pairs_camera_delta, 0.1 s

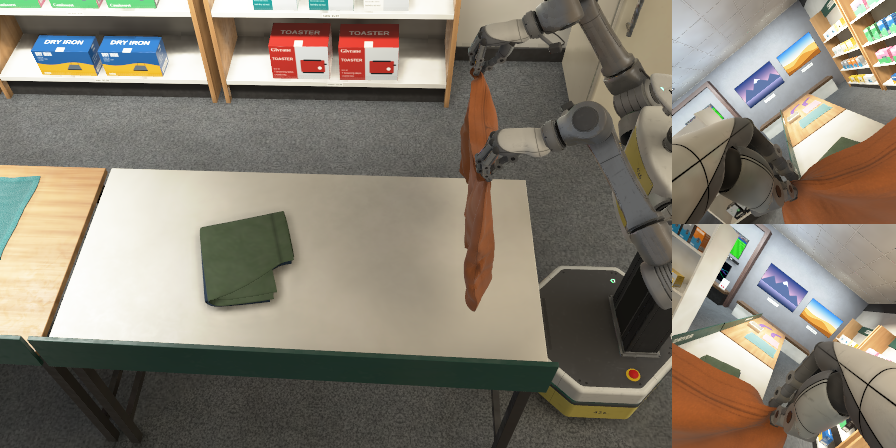R 355 -385 1671, -30 57 77, -95 -23 -20, 0, tips 17 42 134, 26 55 136, 4 54 135, -11 51 131. L 333 -122 1469, -30 56 77, 95 24 20, 0, tips 17 -44 134, 26 -58 137, 5 -60 136, -11 -51 132. Base. Camera 1693, -4 -61 -79

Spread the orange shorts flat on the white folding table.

R: position x=+0 y=+0 z=+0 rotation rx=+0.0 ry=+0.1 rz=-0.1 thumb thumb_x=+7 thumb_y=+45 thumb_z=-27 index index_x=-8 index_y=-28 index_z=-15 middle middle_x=+1 middle_y=-12 middle_z=-7 ring ring_x=+0 ring_y=+1 ring_z=+0 | L: position x=+0 y=+0 z=+0 rotation rx=+0.0 ry=+0.0 rz=-0.1 thumb thumb_x=+6 thumb_y=-43 thumb_z=-26 index index_x=-7 index_y=+28 index_z=-15 middle middle_x=+1 middle_y=+14 middle_z=-8 ring ring_x=+0 ring_y=-1 ring_z=+0 | base forward=-1 left=+0 turn_left=+0.0
